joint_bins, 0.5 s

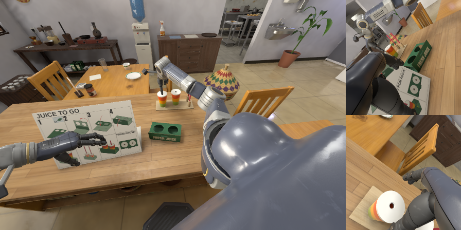R joints 48 79 -67 52 46 -69 36, 662 -476 169, 0 0 -100, 82 -57 0, 96, tips 15 -12 123, 24 106 124, 6 107 125, -10 40 66, -21 39 60. L joints 34 55 -51 91 96 -86 -49, 453 36 213, -2 -34 -94, 4 94 -35, 96, tips 15 12 123, 23 -105 124, 6 -106 126, -10 -40 66, -22 -39 59. Torso joints 564. Base. Head -43 46. Camera 93 -56 626, 51 -47 -72, -68 -73 0

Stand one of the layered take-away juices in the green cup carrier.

130 112 124 129 117 141 131 228 128 136 129 128 120 129 128 121 128 128 128 128 128 128 128 128 128 128 128 128 128 128 255 128 128 128 128 128 128 128 128 128 128 128 128 128 128 128 128 128 128 128 128 128
